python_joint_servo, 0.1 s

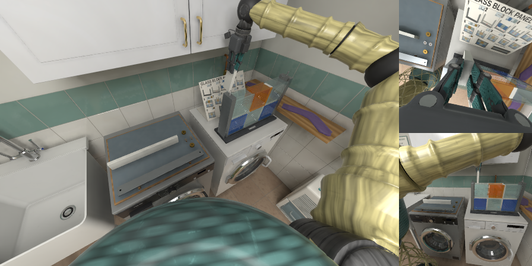R joints 114 48 81 91 -77 -92 20, 815 -284 1297, 13 5 -99, 37 -93 1, 19. Torso joints 742. Base. Head -8 48. Camera 128 -11 1588, 66 -9 -75, -14 -99 0
arm.servo_j([1.997, 0.845, 1.418, 1.584, -1.345, -1.604, 0.353])
arm.gripper.move(0.019)
torso.move(0.742)
base.move(0.000, 0.000, 0.000)
head.move(-0.141, 0.841)

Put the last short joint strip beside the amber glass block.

arm.servo_j([2.018, 0.875, 1.422, 1.530, -1.322, -1.676, 0.282])
arm.gripper.move(0.011)
head.move(-0.141, 0.840)
